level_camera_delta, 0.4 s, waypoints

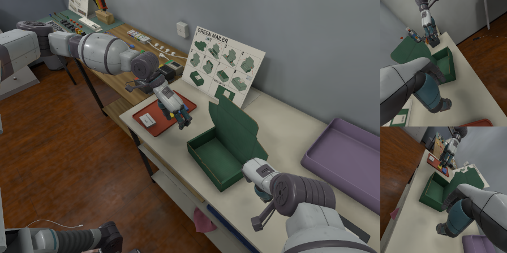R 160 634 292, 17 98 11, -37 -4 93, 45, tips 21 25 153, 30 92 155, 6 91 155. L -110 656 605, 5 100 4, -77 1 64, 56, tips 21 -20 153, 30 -96 154, 6 -96 154. Base. Camera 778, -6 75 65, 100 7 0

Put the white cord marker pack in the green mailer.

R502500498500500500501t500499500i500501500m500500500 L410510560497517506533t500518500i500482500m500482500 B500500500
